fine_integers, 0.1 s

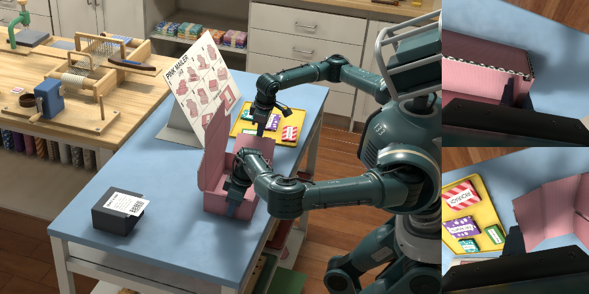R 497 -239 81, 9 -15 -98, 5 99 -14, 0. L 505 131 23, 23 -1 -97, 2 100 -1, 9. Base. Camera 195 1510 1199, 20 -81 -56, -97 -26 3
49670,-23855,8107,606,30351,-2209,0,50479,13071,2340,285,29127,-127,931,0,0,0

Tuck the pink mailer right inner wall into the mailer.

49758,-21458,9842,577,30299,-2830,0,50406,13032,1500,272,29203,-252,750,1,9,3
